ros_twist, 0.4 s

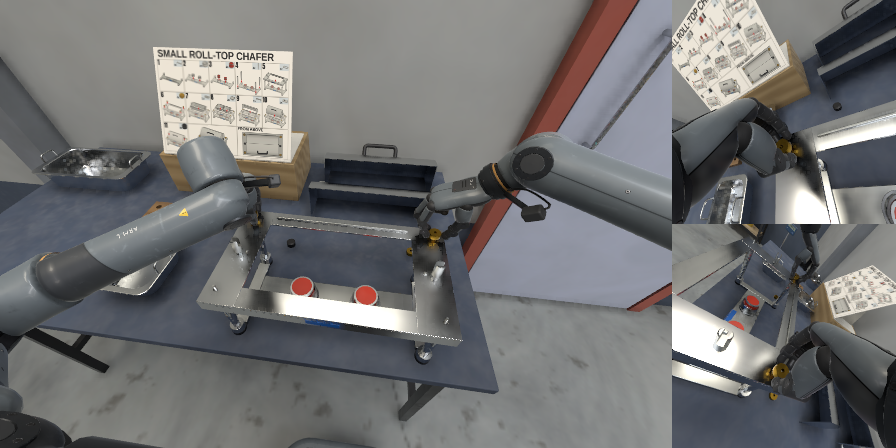R 531 -159 193, 2 1 -100, 23 97 1, 22, tips 17 28 123, 25 67 125, 6 66 124, -13 40 65. L 544 248 188, -1 -1 -100, -96 -29 1, 22, tips 17 -29 123, 25 -67 124, 6 -68 125, -13 -40 65. Base. Camera 128 8 603, 70 8 -71, 12 -99 0

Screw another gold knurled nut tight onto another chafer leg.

right_twist: {linear: {x: 0.001, y: 0.001, z: 0.001}, angular: {x: 0.01, y: 0.01, z: -1.19}}
right_gripper: {position: 0.002}
right_thumb: {thumb_x: 0.004, thumb_y: 0.043, thumb_z: -0.015}
right_index: {index_x: -0.003, index_y: -0.026, index_z: -0.007}
right_middle: {middle_x: 0.000, middle_y: -0.021, middle_z: -0.007}
right_ring: {ring_x: 0.001, ring_y: -0.001, ring_z: -0.004}
left_twist: {linear: {x: -0.003, y: 0.002, z: -0.002}, angular: {x: -0.01, y: 0.00, z: -1.18}}
left_gripper: {position: 0.000}
left_thumb: {thumb_x: 0.005, thumb_y: -0.062, thumb_z: -0.022}
left_index: {index_x: -0.002, index_y: 0.035, index_z: -0.008}
left_middle: {middle_x: 0.000, middle_y: 0.021, middle_z: -0.011}
left_ring: {ring_x: 0.001, ring_y: 0.000, ring_z: -0.009}
cmd_vel: {linear: {x: 0.000, y: 0.000}, angular: {z: 0.000}}
